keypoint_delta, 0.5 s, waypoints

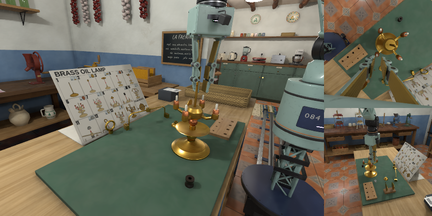R 145 120 561, 0 100 0, -98 0 -20, 23. Camera 355, 1 35 94, 100 -3 0

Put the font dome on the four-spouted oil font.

R447549585512501499490501495
